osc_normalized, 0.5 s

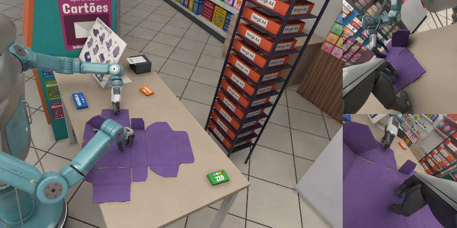R 570 0 17, 0 0 -100, 57 82 0, 29, tips 15 24 124, 21 68 125, 4 69 125. L 521 267 0, 1 -9 -100, -9 99 -9, 29, tips 16 -16 107, 16 -77 108, 6 -44 74. Base. Camera 567 -792 897, 19 74 -64, 98 -13 13

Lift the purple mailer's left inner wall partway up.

[0.000, 0.000, 0.000, 0.000, 0.000, 0.000, 0.69, 0.000, 0.000, 0.000, 0.002, 0.006, 0.005, 0.000, 0.006, -0.002, -0.001, -0.040, -0.005, 0.000, 0.000, 0.000, 0.40, 0.000, 0.000, 0.000, 0.000, 0.000, 0.000, 0.000, 0.000, 0.000, 0.000, 0.000, 0.000]
